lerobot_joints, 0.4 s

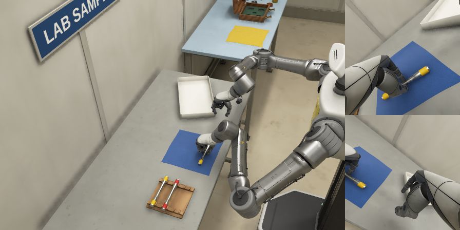R joints 71 37 -53 111 -133 100 -105, 570 -20 113, 0 0 -100, 100 0 0, 27, tips 14 21 134, 16 81 135, 7 47 80, -11 43 71. L joints 38 49 -50 128 27 -91 70, 584 184 17, 0 1 -100, -100 0 0, 2, tips 16 -38 134, 18 -63 135, 7 -49 68, -11 -47 60. Torso joints 689. Base. Camera 211 1315 1305, 33 -68 -66, -92 -39 -5
{"right_j1.pos": 71.1, "right_j2.pos": 37.0, "right_j3.pos": -53.2, "right_j4.pos": 111.5, "right_j5.pos": -133.1, "right_j6.pos": 100.0, "right_j7.pos": -104.7, "right_grip.pos": 26, "right_thumb_x.pos": 13.7, "right_thumb_y.pos": 20.7, "right_thumb_z.pos": 134.3, "right_index_x.pos": 16.3, "right_index_y.pos": 80.7, "right_index_z.pos": 135.3, "right_middle_x.pos": 6.6, "right_middle_y.pos": 47.1, "right_middle_z.pos": 80.2, "right_ring_x.pos": -10.7, "right_ring_y.pos": 43.4, "right_ring_z.pos": 71.4, "left_j1.pos": 38.4, "left_j2.pos": 48.6, "left_j3.pos": -50.4, "left_j4.pos": 128.4, "left_j5.pos": 26.8, "left_j6.pos": -91.0, "left_j7.pos": 70.5, "left_grip.pos": 2, "left_thumb_x.pos": 16.5, "left_thumb_y.pos": -38.1, "left_thumb_z.pos": 134.3, "left_index_x.pos": 17.6, "left_index_y.pos": -63.1, "left_index_z.pos": 135.2, "left_middle_x.pos": 7.3, "left_middle_y.pos": -49.0, "left_middle_z.pos": 67.6, "left_ring_x.pos": -10.8, "left_ring_y.pos": -46.7, "left_ring_z.pos": 60.3, "t1.pos": 688.9, "forward.pos": 0.0, "left.pos": 0.0, "turn_left.pos": 0.0}

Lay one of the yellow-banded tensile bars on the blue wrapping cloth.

{"right_j1.pos": 71.1, "right_j2.pos": 37.0, "right_j3.pos": -53.2, "right_j4.pos": 111.5, "right_j5.pos": -133.1, "right_j6.pos": 100.0, "right_j7.pos": -104.7, "right_grip.pos": 26, "right_thumb_x.pos": 13.3, "right_thumb_y.pos": 21.0, "right_thumb_z.pos": 134.3, "right_index_x.pos": 16.6, "right_index_y.pos": 80.6, "right_index_z.pos": 135.5, "right_middle_x.pos": 6.6, "right_middle_y.pos": 47.1, "right_middle_z.pos": 80.6, "right_ring_x.pos": -10.7, "right_ring_y.pos": 43.2, "right_ring_z.pos": 72.0, "left_j1.pos": 38.4, "left_j2.pos": 48.7, "left_j3.pos": -50.4, "left_j4.pos": 128.4, "left_j5.pos": 26.8, "left_j6.pos": -91.0, "left_j7.pos": 70.5, "left_grip.pos": 4, "left_thumb_x.pos": 16.3, "left_thumb_y.pos": -35.6, "left_thumb_z.pos": 134.4, "left_index_x.pos": 17.3, "left_index_y.pos": -66.2, "left_index_z.pos": 135.2, "left_middle_x.pos": 7.2, "left_middle_y.pos": -48.7, "left_middle_z.pos": 68.1, "left_ring_x.pos": -10.8, "left_ring_y.pos": -46.1, "left_ring_z.pos": 60.4, "t1.pos": 688.9, "forward.pos": 0.0, "left.pos": -0.2, "turn_left.pos": 0.0}
